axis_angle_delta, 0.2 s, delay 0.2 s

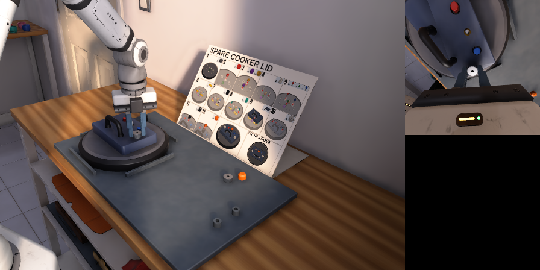R 558 11 101, 0 0 -100, 71 -71 0, 24. Base. Camera -113 -517 557, 79 38 -48, 45 -89 3

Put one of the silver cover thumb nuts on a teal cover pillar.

position: 0.0 0.0 -0.1; rotation: 0.01 0.00 -1.00 54.3; gripper: 0.0
base: 0.0 0.0 0.0
